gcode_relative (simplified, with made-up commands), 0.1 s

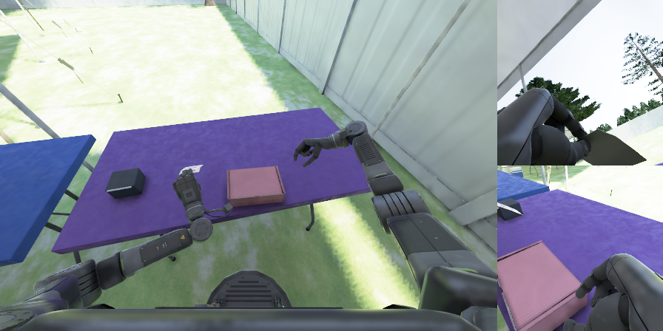R 546 -219 937, -40 48 -78, 74 67 3, 17, tips 15 24 124, 15 70 126, 6 43 74, -9 40 66, -21 39 60. L 467 221 957, 89 32 -34, -28 -23 -93, 0, tips 15 -43 124, 16 -53 125, 6 -45 63, -10 -43 56, -22 -42 51. Base. Head 0 49. Camera 72 0 1453, 66 0 -75, 0 -100 0

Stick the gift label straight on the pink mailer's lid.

T1 G91 G1 X0.1 Y-0.3 Z-0.2 A0.0 B0.0 C0.0 S17.6
T2 G91 G1 X2.7 Y-22.6 Z-1.8 A0.2 B-0.3 C0.0 S0.0
